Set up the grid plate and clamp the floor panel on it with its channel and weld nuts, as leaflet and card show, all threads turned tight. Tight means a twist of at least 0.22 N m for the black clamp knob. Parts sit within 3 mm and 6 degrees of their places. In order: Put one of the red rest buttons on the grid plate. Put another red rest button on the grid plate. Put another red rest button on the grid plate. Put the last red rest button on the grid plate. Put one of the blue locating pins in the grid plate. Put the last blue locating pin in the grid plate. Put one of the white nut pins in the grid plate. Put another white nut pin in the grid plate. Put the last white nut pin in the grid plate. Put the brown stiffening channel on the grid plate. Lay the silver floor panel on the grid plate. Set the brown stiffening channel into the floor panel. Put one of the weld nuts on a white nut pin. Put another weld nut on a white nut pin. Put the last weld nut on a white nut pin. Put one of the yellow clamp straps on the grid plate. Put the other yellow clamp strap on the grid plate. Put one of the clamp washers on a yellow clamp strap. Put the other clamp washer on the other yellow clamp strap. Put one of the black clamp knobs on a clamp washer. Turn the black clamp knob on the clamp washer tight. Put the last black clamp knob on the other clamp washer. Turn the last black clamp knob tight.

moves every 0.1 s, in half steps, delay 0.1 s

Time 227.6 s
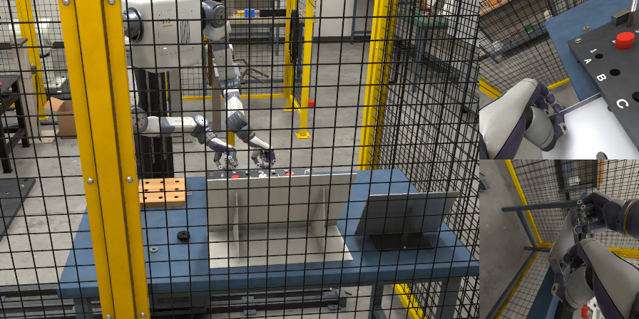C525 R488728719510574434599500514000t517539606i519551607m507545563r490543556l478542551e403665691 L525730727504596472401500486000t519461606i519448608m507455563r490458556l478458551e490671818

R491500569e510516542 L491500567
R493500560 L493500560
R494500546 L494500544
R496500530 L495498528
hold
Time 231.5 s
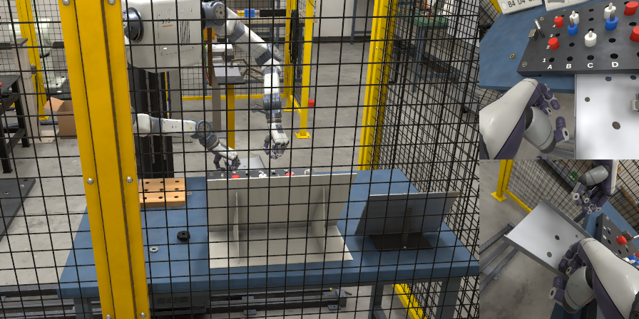C525 R488730719501600500599499515006t518532606i518562608m507543574r490540566l478539560e396656674 L530719731468595501446482582005t518468606i518438608m507457574r490460566l479461559e533642831

L505498486504540500500
L503498486504540500500
L503498486504540498500
L501498486504540496500
L499500484502540494500
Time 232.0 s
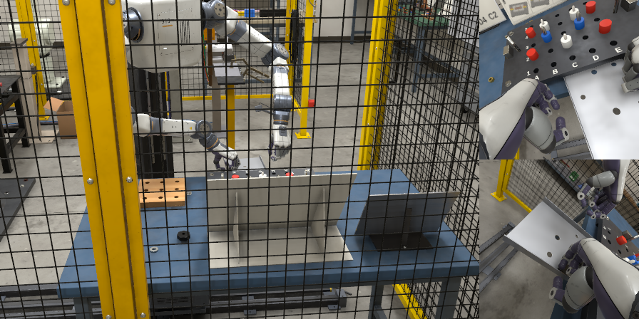C525 R488730719501600500599500515005t518532606i518561608m507543574r490540566l478539560e396656674 L532719728473595516482478596005t518468606i518438608m507457574r490460566l479461559e540638821

L499500486502540492500
L497500486499540490500
L495500486497540490500
L495500488495540488500
L495502488493538488500
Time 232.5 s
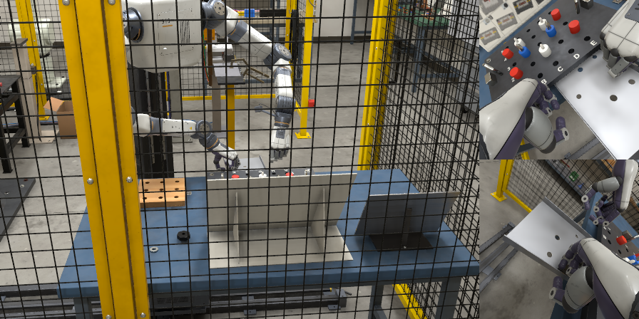C525 R488730719501600500599500515005t518532606i518561608m507543574r490540566l478539560e396656674 L532719725489597522515479597005t518468606i518438608m507457574r490460566l479461559e542638814

Ri500501500 L493502488491538488500
L492502490491536488500
Ri500501501 L494500490489536489500
L494502490490538491500
L494502490490538491500
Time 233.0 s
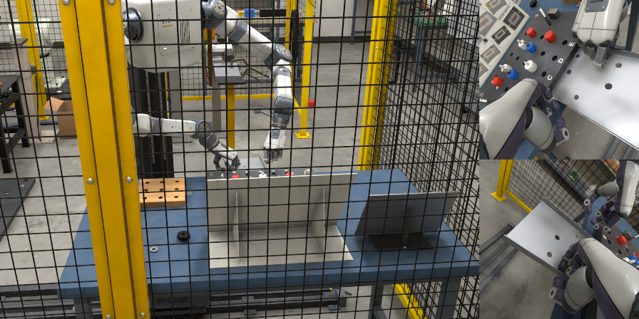C525 R488730719501600500599499515006t517532606i518562608m507544574r490540566l478539560e396656674 L531719722504599516541484590005t518468606i518438608m507457574r490460566l479461559e542638811

L494502490488538491500
L494502490486536493500
Ri499500500 L494502490486536493500
L494502490486538495500
L496502492486538495500
